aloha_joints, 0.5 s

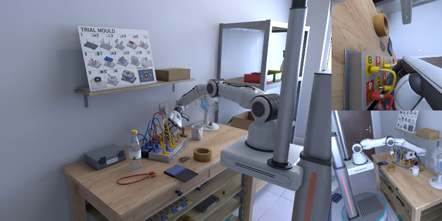R joints 20 78 41 -93 -124 35, 716 -36 59, 34 59 -73, -83 56 7, 0, tips 14 50 156, 27 77 158, 9 64 89, -15 61 79, -31 59 72. Torso joints 554. Base. Camera -319 1084 641, 66 -71 -25, -74 -68 0
[0.348, 1.354, 0.722, -1.627, -2.159, 0.619, 0.00, 0.014, 0.050, 0.156, 0.027, 0.077, 0.158, 0.009, 0.064, 0.089, -0.015, 0.061, 0.079, -0.031, 0.059, 0.072, 0.554, 0.000, 0.000, 0.000]

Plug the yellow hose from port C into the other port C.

[0.340, 1.342, 0.750, -1.631, -2.135, 0.603, 0.00, 0.026, 0.066, 0.149, 0.029, 0.063, 0.150, 0.009, 0.064, 0.089, -0.015, 0.062, 0.079, -0.031, 0.059, 0.072, 0.554, 0.000, 0.000, 0.000]
